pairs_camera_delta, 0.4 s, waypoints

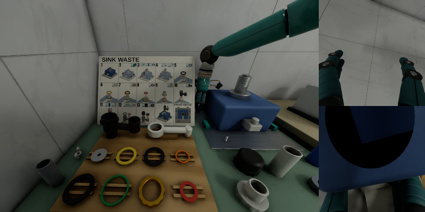R 191 -1 543, -5 88 47, -23 45 -86, 19, tips 0 -20 145, 12 29 146, -12 3 139. L -145 -601 -194, -77 -22 60, 20 81 55, 126, tips 0 75 145, 12 -74 147, -12 -74 147. Base. Head -27 29. Camera 281, 0 -88 -48

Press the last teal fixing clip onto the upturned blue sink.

R: position x=-1 y=+6 z=+3 rotation rx=+0.1 ry=-0.1 rz=+0.0 grip=-16 thumb thumb_x=+0 thumb_y=+21 thumb_z=-9 index index_x=+0 index_y=-35 index_z=-14 middle middle_x=+0 middle_y=+0 middle_z=+0 | L: position x=-1 y=+0 z=+2 rotation rx=-0.1 ry=+0.0 rz=+0.0 | base forward=+0 left=+0 turn_left=+0.0
